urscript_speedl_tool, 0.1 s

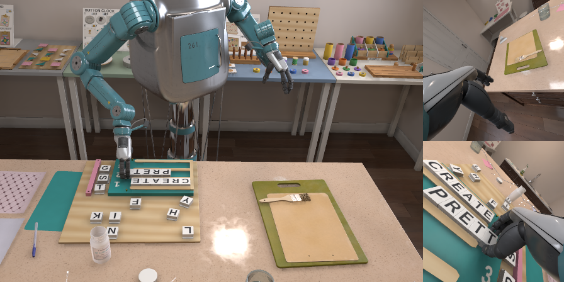R -270 918 1192, 0 100 0, 7 0 -100, 33, tips 15 23 124, 21 69 125, 4 71 125. L 291 670 1473, 0 100 0, -67 0 74, 96, tips 15 12 123, 21 -106 124, 4 -106 125. Base. Camera 960, 3 54 84, 100 -5 0

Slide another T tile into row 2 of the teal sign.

speedl(in_tool([0.013, 0.002, -0.003, 0.00, 0.00, 0.00]), a=5) # right
rq_move(165) # right
set_thumb([0.000, -0.030, 0.000]) # right
set_index([0.000, 0.020, 0.000]) # right
set_middle([0.000, 0.015, 0.000]) # right
speedl(in_tool([0.000, 0.000, 0.000, 0.00, 0.00, 0.00]), a=5) # left
rq_move(0) # left
set_thumb([0.000, 0.000, 0.000]) # left
set_index([0.000, 0.000, 0.000]) # left
set_middle([0.000, 0.000, 0.000]) # left
set_base([0.000, 0.000, 0.00])
